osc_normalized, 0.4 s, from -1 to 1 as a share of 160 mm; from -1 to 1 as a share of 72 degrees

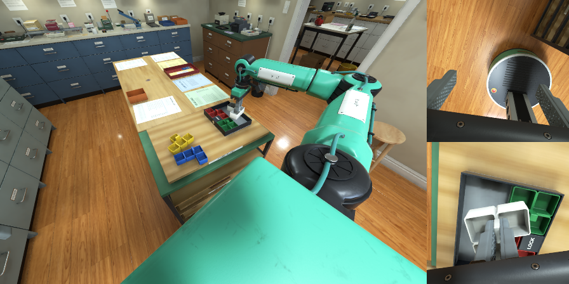R 479 -575 131, 0 1 -100, -19 98 1, 7. L 419 263 253, 0 0 -100, 0 -100 0, 110. Camera 111 -55 568, 48 -45 -75, -68 -73 0

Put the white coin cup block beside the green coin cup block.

[-0.116, -0.120, -0.092, 0.001, 0.002, -0.249, 1.00, 0.000, 0.000, 0.000, 0.000, 0.000, 0.000, -1.00]
